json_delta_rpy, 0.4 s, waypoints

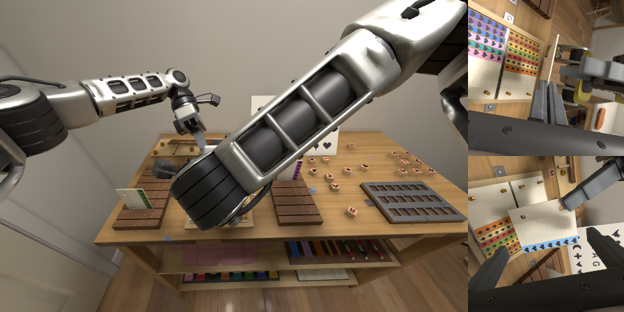R 378 16 159, 74 -1 -68, 68 -1 74, 110. L 446 57 163, -62 -40 -67, -73 0 68, 1. Base. Head -2 40. Camera 125 -3 429, 76 -3 -65, -3 -100 0

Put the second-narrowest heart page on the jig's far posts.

{"right": {"position": {"x": 28.0, "y": -0.9, "z": -25.3}, "rotation": {"roll": 0.5, "pitch": 0.6, "yaw": 0.1}}, "left": {"position": {"x": -0.6, "y": -1.5, "z": -0.5}, "rotation": {"roll": -0.2, "pitch": 0.1, "yaw": 0.3}, "grip": 0.00}, "base": {"forward": 0.0, "left": 0.1, "turn_left": 0.0}}
